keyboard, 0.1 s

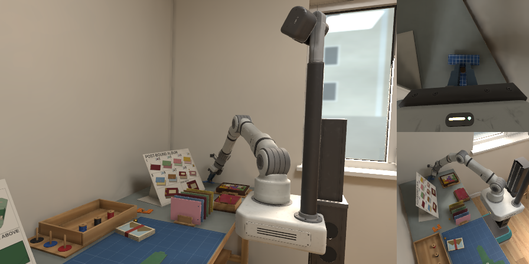R 95 431 1794, -40 84 37, 68 0 74, 12. Camera 1277, 0 6 100, 100 -3 0

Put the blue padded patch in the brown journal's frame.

> d7 r12 s11 e3 x12
